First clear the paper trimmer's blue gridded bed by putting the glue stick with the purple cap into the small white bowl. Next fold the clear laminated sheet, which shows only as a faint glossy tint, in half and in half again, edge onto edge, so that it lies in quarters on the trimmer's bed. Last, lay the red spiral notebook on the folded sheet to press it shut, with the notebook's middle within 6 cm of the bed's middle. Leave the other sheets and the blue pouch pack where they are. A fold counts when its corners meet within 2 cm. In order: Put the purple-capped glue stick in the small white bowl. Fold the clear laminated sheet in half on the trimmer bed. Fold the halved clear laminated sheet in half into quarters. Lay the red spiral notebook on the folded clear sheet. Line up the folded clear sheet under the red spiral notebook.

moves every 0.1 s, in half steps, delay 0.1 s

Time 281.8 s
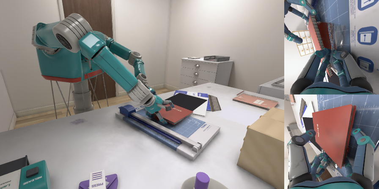C521 R524580406551567554416552515101t500443623i561500623m500557623r443500623e444494377 L520588439542554427420560498000t500505623i508500624m500491626r495500623e485532543

R500496503494500505500i496500500
hold
hold
hold
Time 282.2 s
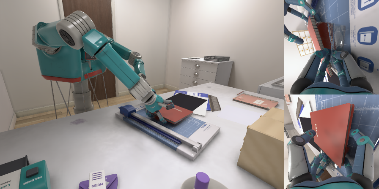C521 R524580406550570552415551513100t500443623i558500623m500557623r443500623e446492379 L520588439542554427420560498000t500505623i508500624m500491626r495500623e485532543

hold
hold
hold
hold
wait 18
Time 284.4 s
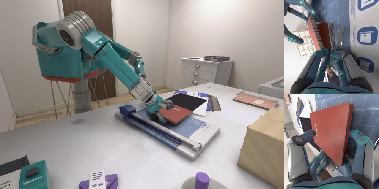C521 R524580406550570552415551513100t500443623i557500623m500557623r443500623e445492379 L520588439542554427420560498000t500505623i508500624m500491626r495500623e485532543

hold
hold
hold
hold
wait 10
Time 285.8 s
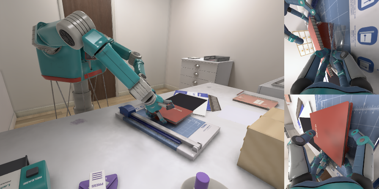C521 R524580406550570552415551513100t500443623i557500623m500557623r443500623e445492379 L520588439542554427420560498001t500505623i508500624m500491626r495500623e485532543

hold
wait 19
R495498497
R491498492
R489498491
